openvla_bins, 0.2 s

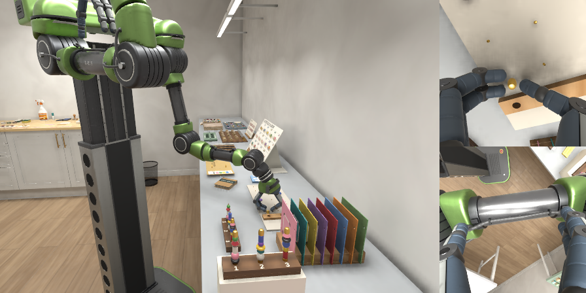R -339 -315 676, 1 96 27, 79 16 -59, 126, tips 0 -75 146, 12 74 147, -12 74 147. L 208 276 1073, 2 96 27, 94 8 -34, 16, tips 0 17 129, 12 -16 130, -12 -16 130. Base. Camera 1437, -1 -96 -27

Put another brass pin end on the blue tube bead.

128 128 128 128 128 128 255 128 128 128 128 128 128 128 128 128 127 130 128 128 128 128 33 128 128 128 128 128 128 128 128 128 128 128 128
